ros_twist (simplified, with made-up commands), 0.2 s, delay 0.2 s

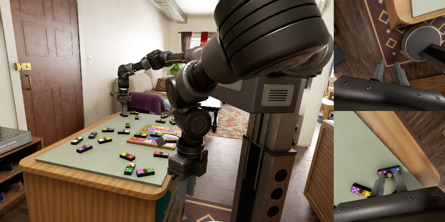R 509 -668 42, 0 0 -100, 51 -86 0, 26. L 372 276 67, 0 0 -100, -83 -55 0, 26. Base. Camera 545 701 413, -24 -94 -25, -97 23 5

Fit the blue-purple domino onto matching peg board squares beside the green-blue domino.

right_twist: {linear: {x: -0.002, y: -0.001, z: -0.002}, angular: {x: 0.00, y: 0.00, z: 0.00}}
right_gripper: {position: 0.002}
left_twist: {linear: {x: 0.000, y: 0.000, z: 0.000}, angular: {x: 0.00, y: 0.00, z: 0.00}}
left_gripper: {position: 0.026}
cmd_vel: {linear: {x: 0.000, y: 0.000}, angular: {z: 0.00}}
